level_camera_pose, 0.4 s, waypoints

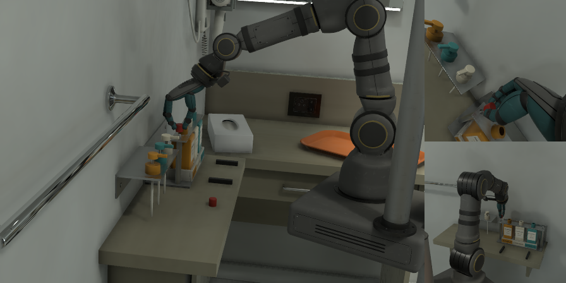R -57 415 1425, 0 100 0, -100 0 -4, 10, tips 14 26 104, 17 50 105, 3 48 106. Base. Camera 571, 2 30 95, 100 -5 0
R486604606500600500400500496010t500500500i500500500m500500500 B500500500

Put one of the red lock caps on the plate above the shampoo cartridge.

R486606606499600500400499496000t499508498i500495499m501496498
